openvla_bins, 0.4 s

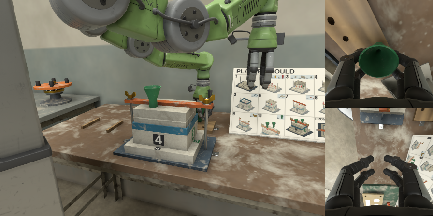R 277 -75 584, 3 95 30, 30 -29 91, 22, tips 19 -19 147, 18 19 147, -18 19 146, -18 -19 147. L 191 39 955, 4 96 29, 78 -21 58, 25, tips 19 20 146, 18 -21 147, -18 -12 144, -18 12 144. Base. Camera 371, -4 -96 -29

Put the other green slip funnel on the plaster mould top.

128 128 128 128 128 128 44 128 128 128 128 128 128 128 128 128 128 128 128 124 103 117 128 117 125 21 128 128 128 128 128 128 128 128 128 128 128 128 128 128 128
